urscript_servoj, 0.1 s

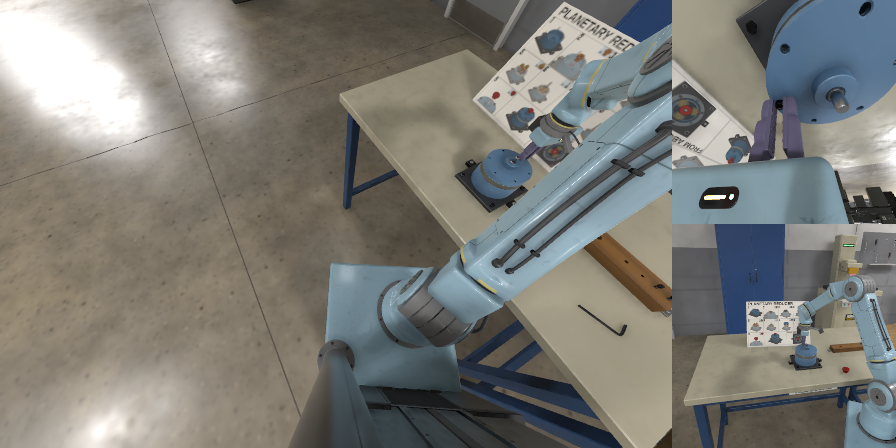R joints 43 28 8 99 -21 63 -70, 464 -300 961, 0 1 -100, -34 94 1, 9. Torso joints 463. Camera 1 189 1429, 43 3 -90, 6 -100 0
servoj([0.7467, 0.4845, 0.1439, 1.7325, -0.3646, 1.0931, -1.2185])
rq_move(224)
set_torso([0.463])

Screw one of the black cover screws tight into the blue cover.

servoj([0.6604, 0.4848, 0.0230, 1.7258, -0.2918, 1.0884, -0.7980])
rq_move(255)
